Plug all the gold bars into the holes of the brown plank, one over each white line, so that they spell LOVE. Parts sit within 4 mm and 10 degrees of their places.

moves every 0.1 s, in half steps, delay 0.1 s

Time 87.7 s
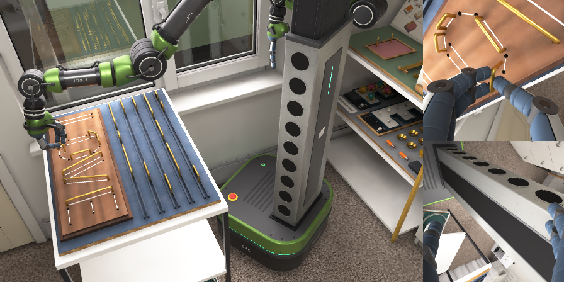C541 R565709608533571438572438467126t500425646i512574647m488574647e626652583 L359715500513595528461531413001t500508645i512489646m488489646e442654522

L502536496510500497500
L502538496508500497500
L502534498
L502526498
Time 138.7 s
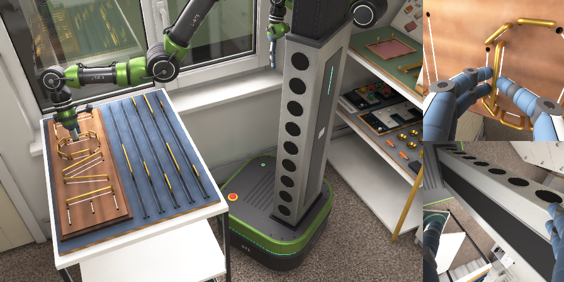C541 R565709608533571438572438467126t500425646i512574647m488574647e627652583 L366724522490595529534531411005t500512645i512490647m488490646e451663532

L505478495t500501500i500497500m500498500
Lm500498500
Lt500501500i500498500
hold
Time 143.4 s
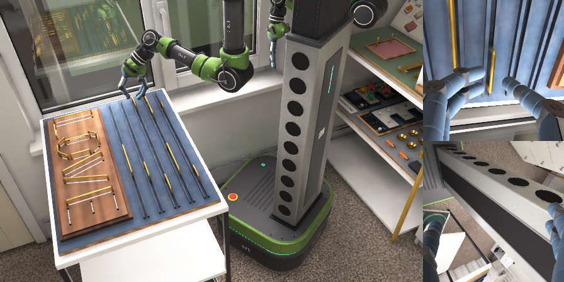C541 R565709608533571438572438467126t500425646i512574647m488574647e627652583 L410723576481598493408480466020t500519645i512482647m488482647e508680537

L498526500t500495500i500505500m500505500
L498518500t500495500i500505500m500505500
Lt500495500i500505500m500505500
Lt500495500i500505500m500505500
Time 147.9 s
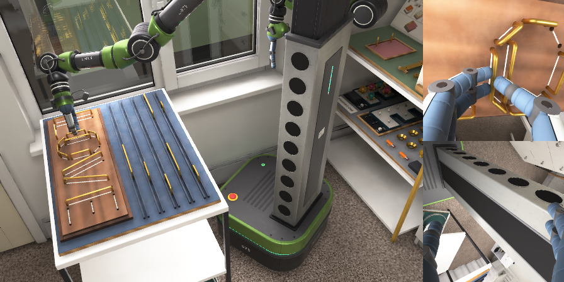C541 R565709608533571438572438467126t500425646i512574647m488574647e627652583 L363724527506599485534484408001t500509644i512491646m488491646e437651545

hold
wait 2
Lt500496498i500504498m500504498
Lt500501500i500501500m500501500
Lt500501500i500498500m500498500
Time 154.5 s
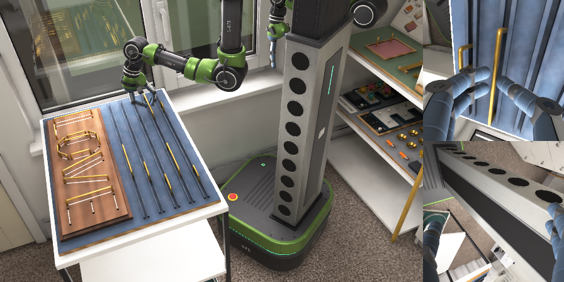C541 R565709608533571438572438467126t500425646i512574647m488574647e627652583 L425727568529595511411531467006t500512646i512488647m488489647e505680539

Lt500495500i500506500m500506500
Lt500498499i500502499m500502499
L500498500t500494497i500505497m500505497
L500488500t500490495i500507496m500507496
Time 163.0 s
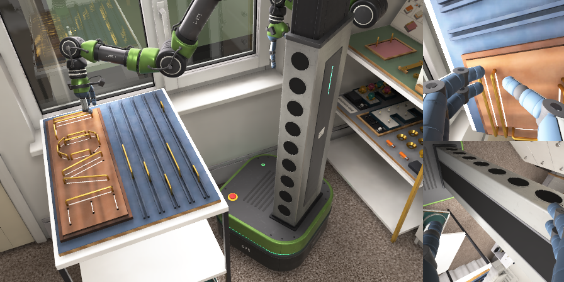C541 R565709608533571438572438467126t500425646i512574647m488574647e627652583 L373718555499597523505523403022t500520646i512481647m488480647e458667546

L698498541506612497500
L698502541506614497500
L696506543507612495500
L683512539507604495500
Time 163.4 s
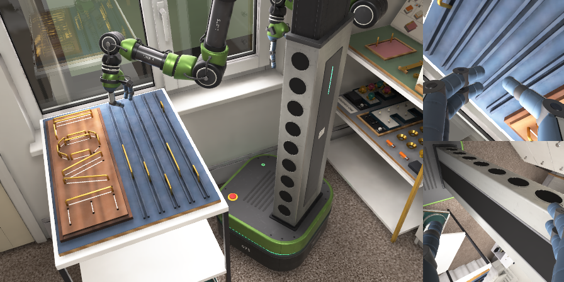C541 R565709608533571438572438467126t500425646i512574647m488574647e627652583 L408718562516596522443527422022t500520646i512481647m488480647e487678543

L661518534505592495500
L624522526502572496500
L583522516502548496500
L545516510502528498500
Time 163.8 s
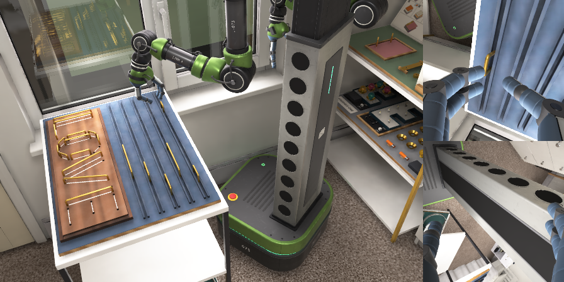C541 R565709608533571438572438467126t500425646i512574647m488574647e627652583 L434721567527595512414530459022t500520646i512481647m488480647e511680537

hold
hold
L502502500
hold
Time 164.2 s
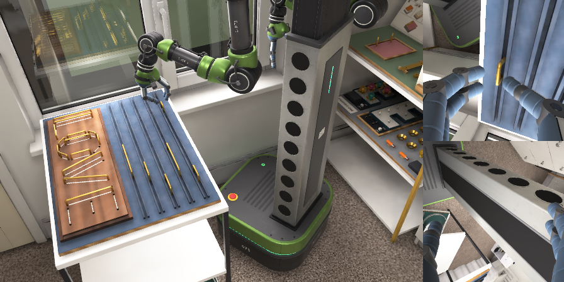C541 R565709608533571438572438467126t500425646i512574647m488574647e627652583 L437723568529595511411531467022t500520646i512481647m488480647e515679535

hold
hold
hold
L498502500
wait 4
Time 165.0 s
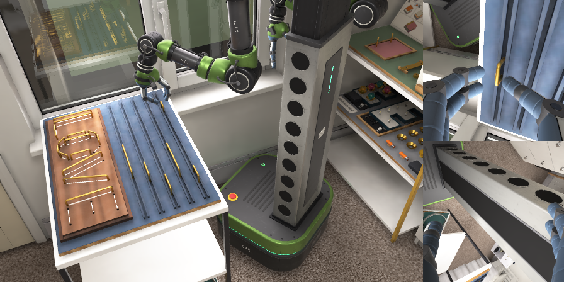C541 R565709608533571438572438467126t500425646i512574647m488574647e627652583 L437723568529595511411531467022t500520646i512481647m488480647e515679535

L500512500t500495500i500505500m500505500
L500522500
L500526500t500495500i500505500m500505500
L500522500t500495500i500505500m500506500
L500514500t500495500i500505500m500505500
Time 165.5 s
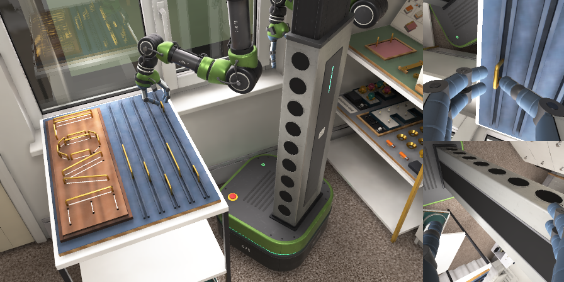C541 R565709608533571438572438467126t500425646i512574647m488574647e627652583 L437725568529595511411531467015t500516646i512484647m488484647e516679535

Lt500495500i500505500m500506500
Lt500495500i500505500m500506500
Lt500495500i500505500m500506500
Lt500498499i500502499m500502499
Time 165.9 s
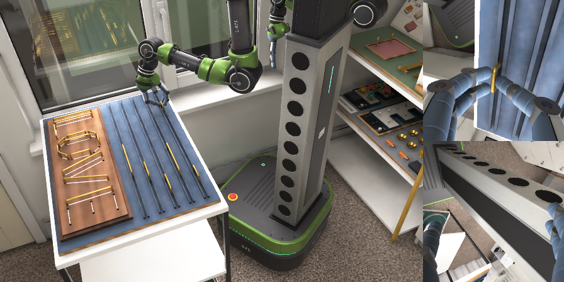C541 R565709608533571438572438467126t500425646i512574647m488574647e627652583 L437728568529595511411531467004t500511646i512490647m488490647e516679535

L500498500t500494497i500504498m500505497
L500488500t500490495i500507497m500508496
L500472500498498498500t500489494i500508496m500509496
L498452500500496498500t500489495i500509496
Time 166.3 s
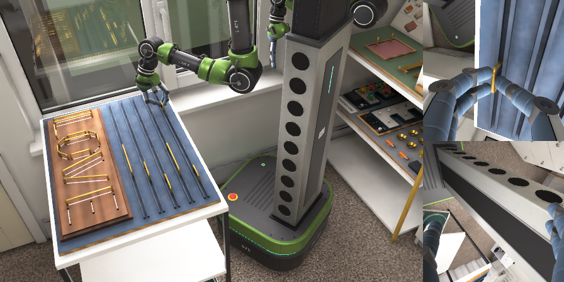C541 R565709608533571438572438467126t500425646i512574647m488574647e627652583 L437727568529595511411531467001t500509645i512491647m488491647e516679535

L497438496500488500500
L492438487500468500500t500490496
L485446478500446500500m500509496
L476466469500420498500
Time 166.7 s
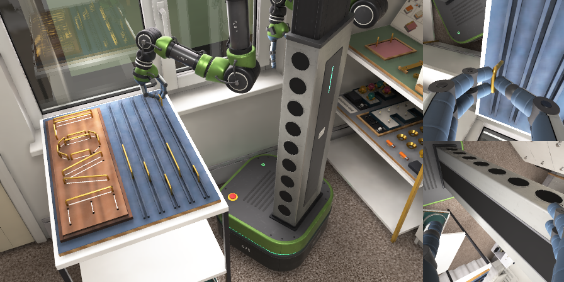C541 R565709608533571438572438467126t500425646i512574647m488574647e627652583 L436718567528595514415531458001t500509645i512491646m488491647e514679535

L469482462500402498500
L463494457509390493500
L464500453518384488500
L462502451532382486500
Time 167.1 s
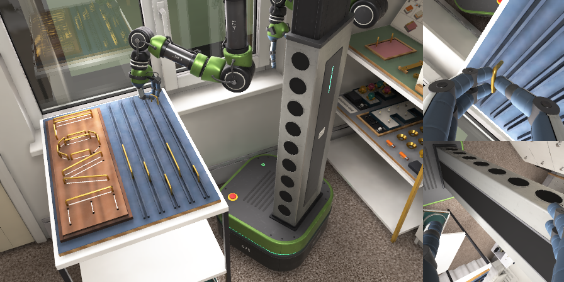C541 R565709608533571438572438467126t500425646i512574647m488574647e627652583 L431715562518594529448534421001t500509645i512491646m488491647e511680537

L466502451540382489500
L466500451539382495500
L468500454532382502500
L469500456524382505500
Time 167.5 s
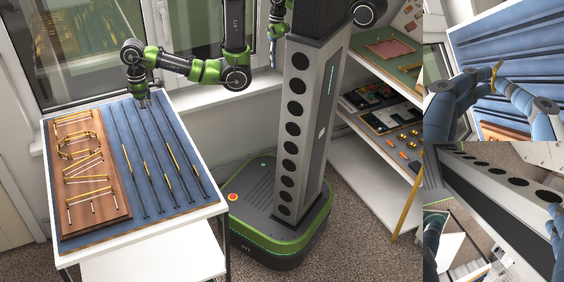C541 R565709608533571438572438467126t500425646i512574647m488574647e627652583 L425715554495584553507553416001t500509645i512491646m488491647e509680539

L469500458515382506500
L467500460507382505500
L467500462504380502500
L465500461500380502500
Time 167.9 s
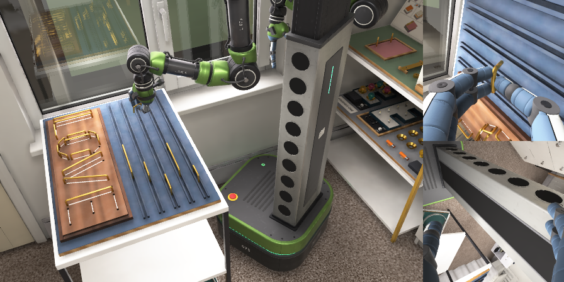C541 R565709608533571438572438467126t500425646i512574647m488574647e627652583 L419715547458579545554561442001t500509645i512491646m488491647e515679540

L464500463500380502500
L462500463500380500500
L462500463500380500500
L460500463500380500500
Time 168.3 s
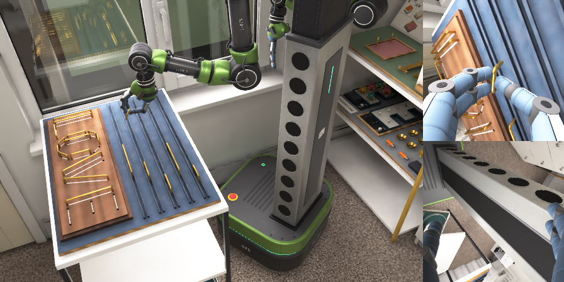C541 R565709608533571438572438467126t500425646i512574647m488574647e627652583 L412715541439579509578561488001t500509645i512491646m488491647e516679540

L460500465500382500500
L458498465500382500500
L458498463500380500500
L458498463502380498500
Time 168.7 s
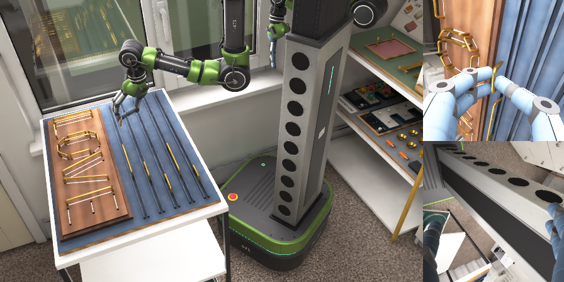C541 R565709608533571438572438467126t500425646i512574647m488574647e627652583 L405715534447579470569561538001t500509645i512491646m488491647e508680539

L457498460509380495500
L455498460521380491500
L455496456534380488500
L455496454543382491500
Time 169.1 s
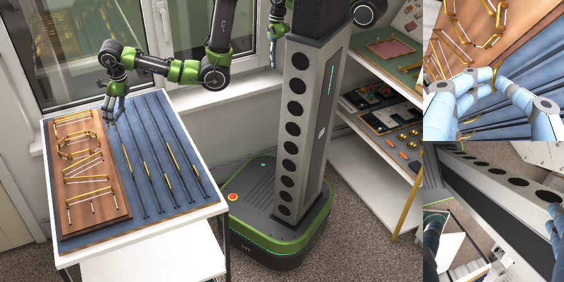C541 R565709608533571438572438467126t500425646i512574647m488574647e627652583 L399715527478583449531556577001t500509645i512491646m488491647e492679540

L458496452547382496500
L460496453538382503500
L460496453526382505500
L461496455513382506500
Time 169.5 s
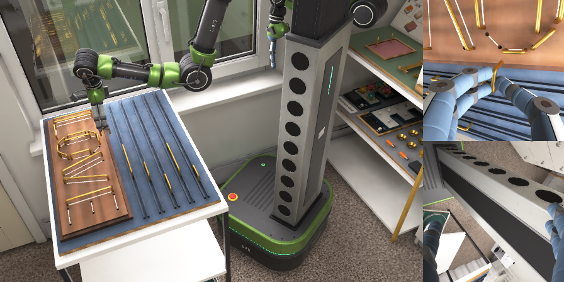C541 R565709608533571438572438467126t500425646i512574647m488574647e627652583 L392715519510594466474535590001t500509645i512491646m488491647e476675535

L461498457505384505500
L465498461502396502500
L470498466500412502500
L481498477500438502500
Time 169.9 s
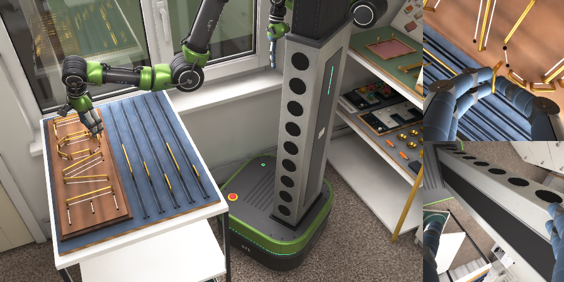C541 R565709608533571438572438467126t500425646i512574647m488574647e627652583 L386715513525595481425531559001t500509645i512491646m488491647e469672531

L490498487500460502500
hold
hold
hold
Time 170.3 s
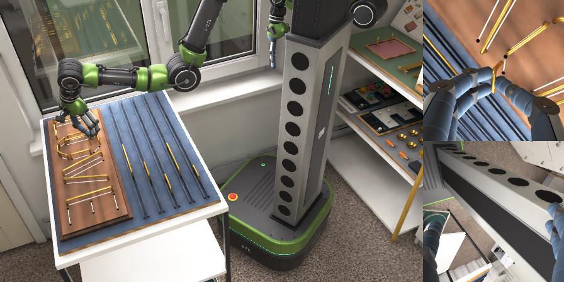C541 R565709608533571438572438467126t500425646i512574647m488574647e627652583 L384715510528595488414531540001t500509645i512491646m488491647e466671530

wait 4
L504496500
hold
hold
hold
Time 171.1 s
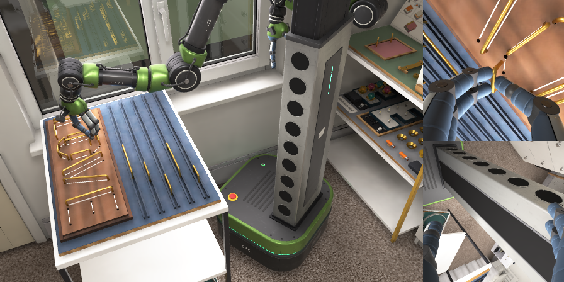C541 R565709608533571438572438467126t500425646i512574647m488574647e627652583 L384715510528595487414531540001t500509645i512491646m488491647e466671530

L502510502498500498500
L502524502497502496500
L502534502497502494500
L502538500499504496500
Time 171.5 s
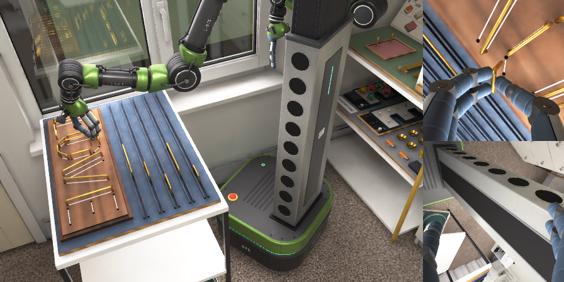C541 R565709608533571438572438467126t500425646i512574647m488574647e627652583 L384717511530595486414532540001t500509645i512491646m488491647e466671530

L502534500
L502528500
L502520500
L502514500
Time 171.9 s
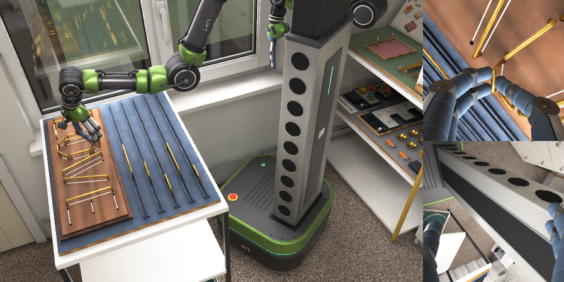C541 R565709608533571438572438467126t500425646i512574647m488574647e627652583 L384722511531594486415534541001t500509645i512491646m488491647e466671530

L502508500
L502504500
hold
hold
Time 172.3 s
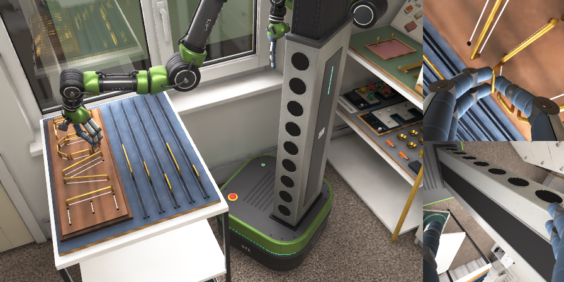C541 R565709608533571438572438467126t500425646i512574647m488574647e627652583 L384724510531594486415534541001t500509645i512491646m488491647e466671530

L504498502498500502500
L504496502494500501500
hold
L504496502496498501500
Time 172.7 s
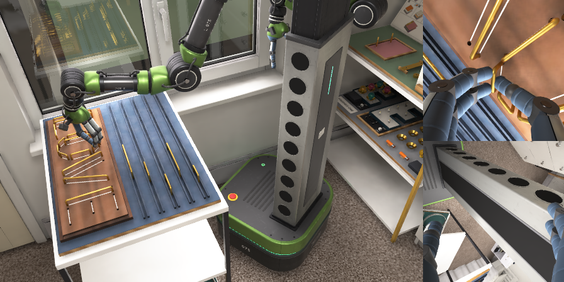C541 R565709608533571438572438467126t500425646i512574647m488574647e627652583 L384724511530594484415534541001t500509645i512491646m488491647e467671531

hold
hold
L502498502
L502500502
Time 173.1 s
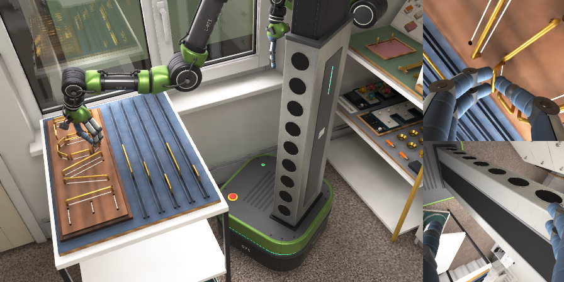C541 R565709608533571438572438467126t500425646i512574647m488574647e627652583 L385724511530594483415534539001t500509645i512491646m488491647e467672531

L502500502502498498500
L502498500506498497500
L500498498508498497500
L500500498506500497500
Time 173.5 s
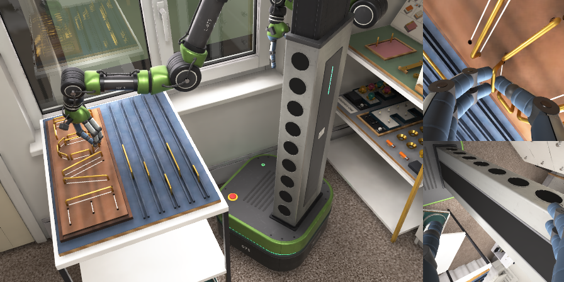C541 R565709608533571438572438467126t500425646i512574647m488574647e627652583 L385724511531594485415534539001t500509645i512491646m488491647e467671531

L500500498504500499500
L502502500
hold
hold
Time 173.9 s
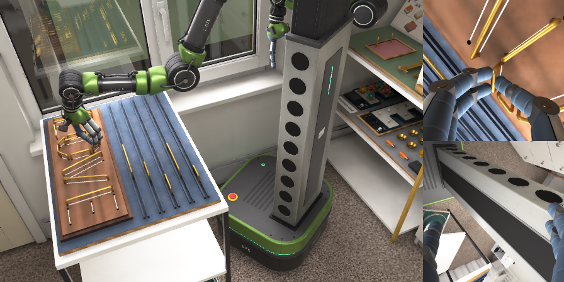C541 R565709608533571438572438467126t500425646i512574647m488574647e627652583 L384724511532594488415534540001t500509645i512491646m488491647e465671530

L502500500t500493497i500507497m500507497
Lt500498499i500502499m500502499
Lt500501500i500499500m500499500
L502496500t500502500i500498500m500498500
L500488502t500503500i500497500m500497500
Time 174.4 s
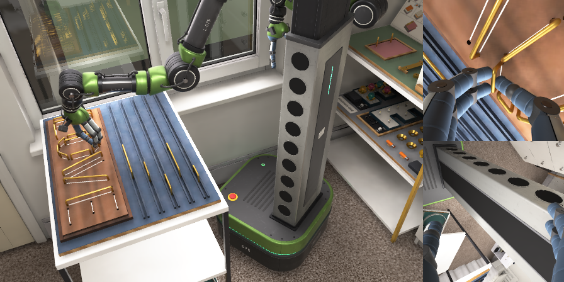C541 R565709608533571438572438467126t500425646i512574647m488574647e627652583 L384724511532594488415534540003t500510645i512490646m488490647e465671530

L496478503t500503500i500497500m500497500
L496478503m500497500
Lt500502500
hold
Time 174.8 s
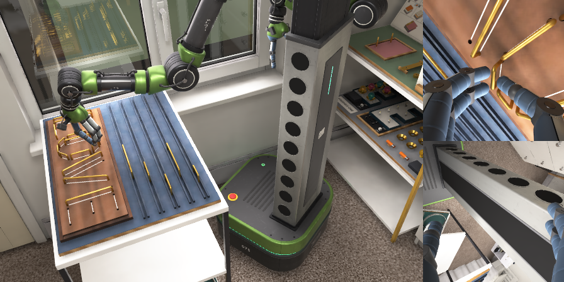C541 R565709608533571438572438467126t500425646i512574647m488574647e627652583 L384722511532594488415534540009t500513645i512487647m488487647e465670530

Lt500501500
Lt500501500
hold
L504496500501498508500t500495500i500505500m500505500
L508496499505498523500t500495500
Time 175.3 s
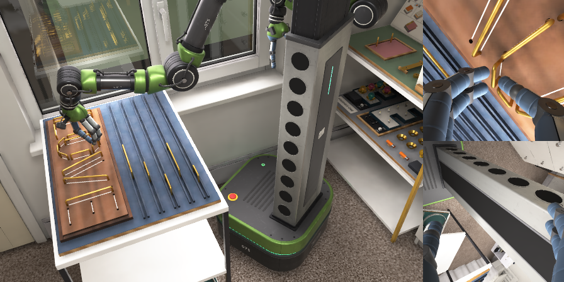C541 R565709608533571438572438467126t500425646i512574647m488574647e627652583 L383721511532594488415534540011t500515645i512487647m488486647e465670530

L510496499507498527500i500505500m500505500
L508498499505500521500t500495500i500505500m500506500
L504502500t500495500i500505500m500506500
L502514500501500504500t500497500i500502500m500502500
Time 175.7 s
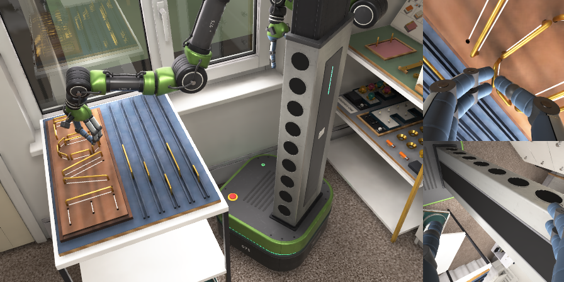C541 R565709608533571438572438467126t500425646i512574647m488574647e627652583 L384721511520598491411522540000t500509645i512492647m488493647e471673530

L502526500t500493497i500506497m500506497
L504536500t500492496i500507497m500507497
L506538501t500496498i500505498m500505498
Li500504499
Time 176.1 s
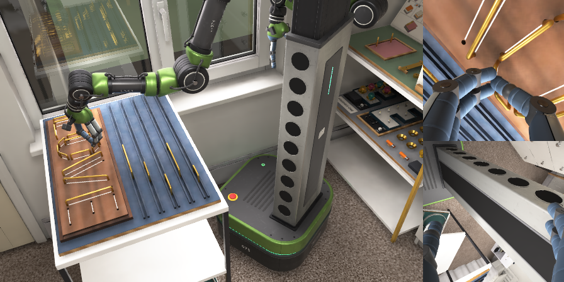C541 R565709608533571438572438467126t500425646i512574647m488574647e627652583 L384724511519598491411521540000t500505644i512495646m488495646e472674530

Lm500504499
L504524500
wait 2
L504512500t500499499i500502499m500502499
L504498500t500505501i500496501m500496500
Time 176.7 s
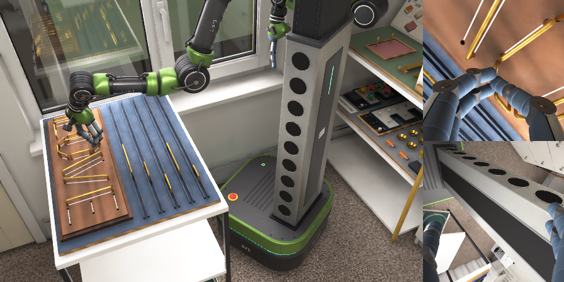C541 R566709608533571438572438467126t500425646i512574647m488574647e627652583 L384725511518598491411520540000t500505644i512495645m488495646e472674531

L504486500t500513501i500488501m500488500
L508474497502496500500t500514502i500486502m500486501
L528462485503482508500t500513501i500488501
L556462469506464519500t500506500i500494500
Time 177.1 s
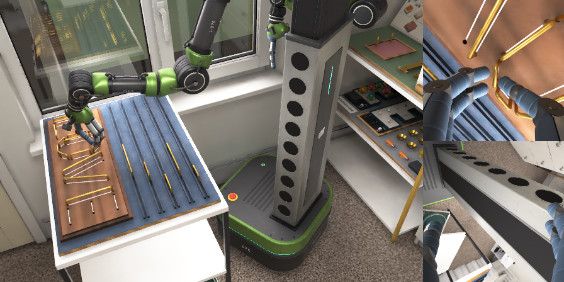C541 R565709608533571438571438467126t500425646i512574647m488574647e627652583 L385723510519598492410521540015t500517645i512485647m488485646e473674531

L598476444508436535500t500502500
L631494422506412547500
L646510413501402553500
L639516421498406550500
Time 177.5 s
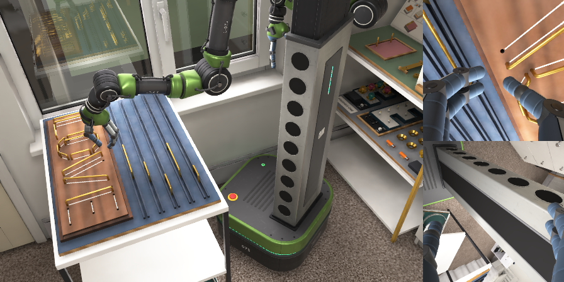C541 R565709608533571438572438467126t500425646i512574647m488574647e627652583 L396719503505600499401505513022t500520645i512481646m488481647e490679533

L606518443495428538500
L569516464493454525500
L532512482495476511500
hold
